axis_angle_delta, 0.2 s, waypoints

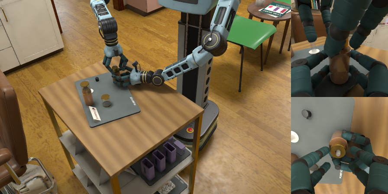R 491 -135 885, 3 7 -100, -89 45 0, 38, tips 18 -27 131, 19 27 131, -19 27 131, -19 -27 131. L 483 -148 829, 35 -93 -9, -94 -35 0, 35, tips 19 25 131, 19 -26 131, -19 -26 131, -19 25 131. Base. Camera 1267 643 1647, -59 -46 -66, -58 81 -5

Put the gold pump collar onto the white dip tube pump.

right position: -1.2 0.2 0.0; rotation: 0.00 0.00 1.00 41.5; gripper: 3.8; thumb: 0.0 0.0 0.0; index: 0.0 0.0 0.0; middle: 0.0 0.0 0.0; ring: 0.0 0.1 0.0
left position: 0.0 0.0 0.0; rotation: 0.98 0.20 0.04 0.1; gripper: 2.0; thumb: 0.0 -2.1 -0.6; index: 0.0 3.3 -1.5; middle: 0.0 3.3 -1.5; ring: 0.0 -3.1 -1.4
